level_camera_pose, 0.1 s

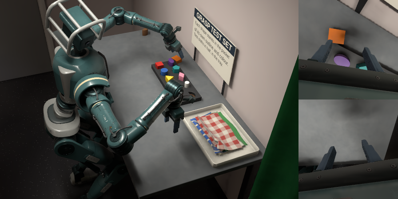R 99 1083 1073, -2 100 2, 49 2 -87, 65. L 173 1156 1751, 36 90 25, 59 -1 -81, 76. Base. Camera 1247, 0 66 75, 100 0 0
R525771518498600502549502413065 L543789688536590525559499419076 B500500500

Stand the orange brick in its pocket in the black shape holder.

L541792693534590527562500422076
